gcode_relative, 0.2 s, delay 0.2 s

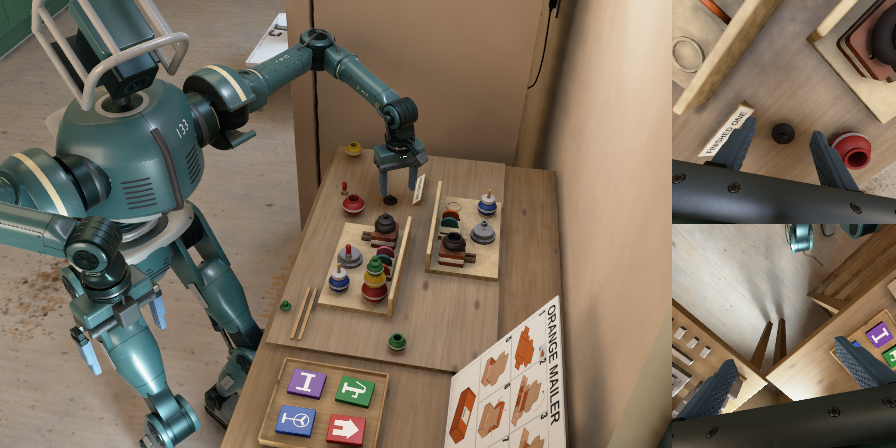R 392 -278 261, 0 0 -100, 0 100 0, 110. L 318 501 80, 0 0 -100, -50 -87 -1, 62. Base. Camera 1112 -556 1088, -52 55 -65, 74 68 -2

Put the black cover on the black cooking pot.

T2 G91 G1 X-3.3 Y0.8 Z-4.0
